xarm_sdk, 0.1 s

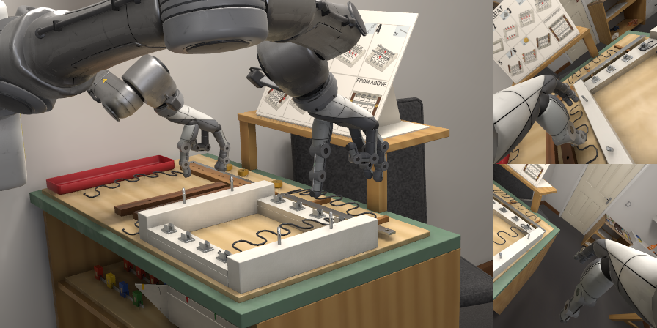R 504 -396 235, 0 0 -100, 100 -1 0, 104, tips 9 -10 133, 26 112 135, 7 113 135, -11 43 72. L 598 141 129, -1 -2 -100, -100 1 1, 64, tips 12 -11 134, 26 -91 136, 7 -91 135, -11 -44 71. Base. Camera -300 -1278 592, 56 79 -26, 81 -59 -5
right.set_servo_cartesian([504.3, -395.5, 235.1, -180.0, -0.1, 89.6])
right.set_gripper_position(850)
right.move_thumb(8.7, -10.1, 133.0)
right.move_index(25.9, 112.2, 134.9)
right.move_middle(6.5, 112.7, 135.3)
right.move_ring(-11.0, 43.1, 71.6)
left.set_servo_cartesian([597.7, 141.4, 128.7, 179.4, -1.1, -90.4])
left.set_gripper_position(523)
left.move_thumb(12.0, -10.7, 134.0)
left.move_index(25.5, -90.7, 135.6)
left.move_middle(7.1, -90.7, 135.4)
left.move_ring(-10.8, -43.8, 70.8)
base.move(0.0, 0.0, 0.0)

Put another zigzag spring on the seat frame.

right.set_servo_cartesian([504.6, -395.7, 235.6, -180.0, 0.0, 89.6])
right.move_thumb(8.8, -9.9, 133.1)
right.move_ring(-10.8, 43.1, 72.3)
left.set_servo_cartesian([599.9, 194.7, 122.9, 179.3, -1.1, -90.4])
left.set_gripper_position(525)
left.move_thumb(12.4, -10.8, 134.0)
left.move_middle(7.1, -90.8, 135.4)
left.move_ring(-10.8, -44.0, 70.7)
base.move(0.1, 0.1, 0.0)
